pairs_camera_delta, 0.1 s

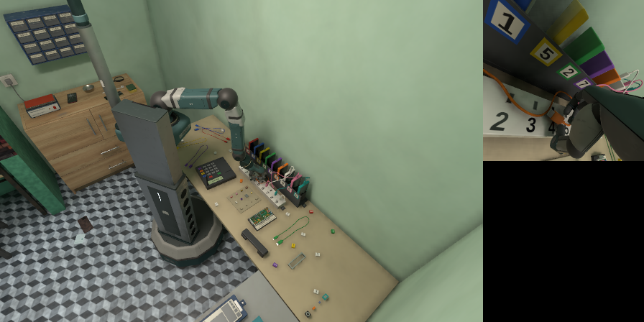R 97 121 1555, 0 82 57, 100 -4 7, 10, tips 17 30 107, 18 70 108, 6 39 83. Base. Camera 1249, 1 -69 -73

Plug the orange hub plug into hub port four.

position x=-5 y=-6 z=-8 rotation rx=-1.5 ry=-1.0 rz=-1.5 grip=-1 thumb thumb_x=+0 thumb_y=+0 thumb_z=+0 index index_x=+0 index_y=-5 index_z=+0 middle middle_x=+0 middle_y=+3 middle_z=-5 | base forward=+0 left=+0 turn_left=+0.0
